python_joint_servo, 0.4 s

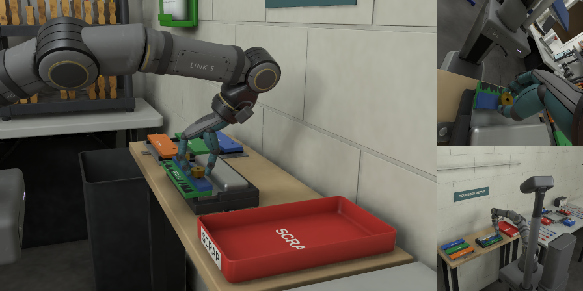R joints 32 62 45 51 -17 109 -142, 495 -66 64, 0 1 -100, -83 56 0, 20, tips 13 23 104, 20 56 105, 5 55 105. Torso joints 526. Base. Camera 245 -834 342, 34 90 -27, 94 -35 0
arm.servo_j([0.554, 1.090, 0.786, 0.889, -0.302, 1.895, -2.482])
arm.gripper.move(0.020)
arm.move_thumb(0.013, 0.023, 0.104)
arm.move_index(0.020, 0.056, 0.105)
arm.move_middle(0.005, 0.055, 0.105)
torso.move(0.526)
base.move(0.000, 0.000, 0.000)

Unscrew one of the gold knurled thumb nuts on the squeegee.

arm.servo_j([0.714, 0.984, 0.786, 1.103, -0.103, 1.626, -2.135])
arm.gripper.move(0.024)
arm.move_thumb(0.012, 0.021, 0.105)
arm.move_index(0.020, 0.058, 0.105)
arm.move_middle(0.005, 0.058, 0.105)
